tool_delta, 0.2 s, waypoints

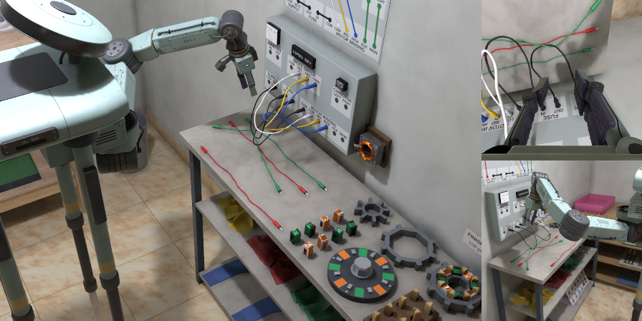R 42 1006 1658, 24 95 18, -35 -9 93, 40. Base. Camera 1223, 1 62 78, 100 -1 0

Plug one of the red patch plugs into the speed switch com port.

R548458489499502517500 B500500500
